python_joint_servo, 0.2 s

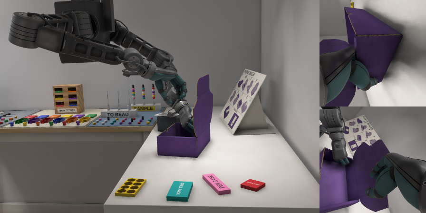R joints 97 105 -121 128 87 -18 -33, 434 -363 219, 38 2 -92, 67 68 29, 32, tips 15 23 124, 21 70 125, 4 71 125, -12 71 122. L joints 58 7 -104 76 3 -27 4, 524 -161 31, 77 -6 -64, 16 98 9, 4, tips 12 -33 123, 20 -52 124, 3 -52 124, -12 -51 121. Torso joints 514. Base. Camera 565 -1689 422, -14 98 -17, 99 13 -5
right.servo_j([1.699, 1.827, -2.106, 2.230, 1.515, -0.309, -0.575])
right.gripper.move(0.032)
right.move_thumb(0.015, 0.023, 0.124)
right.move_index(0.021, 0.070, 0.125)
right.move_middle(0.004, 0.071, 0.125)
right.move_ring(-0.012, 0.071, 0.122)
left.servo_j([1.011, 0.120, -1.818, 1.322, 0.050, -0.470, 0.072])
left.gripper.move(0.004)
left.move_thumb(0.012, -0.033, 0.123)
left.move_index(0.020, -0.052, 0.124)
left.move_middle(0.003, -0.052, 0.124)
left.move_ring(-0.012, -0.051, 0.121)
torso.move(0.514)
base.move(0.000, 0.000, 0.000)

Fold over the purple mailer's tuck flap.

right.servo_j([1.778, 1.850, -2.076, 2.324, 1.083, -0.369, 0.003])
right.gripper.move(0.033)
right.move_ring(-0.012, 0.071, 0.121)
left.servo_j([0.990, 0.112, -1.815, 1.301, 0.028, -0.476, 0.079])
left.gripper.move(0.000)
left.move_thumb(0.019, -0.064, 0.109)
left.move_index(0.019, -0.035, 0.116)
left.move_middle(0.005, -0.044, 0.120)
left.move_ring(-0.011, -0.048, 0.119)
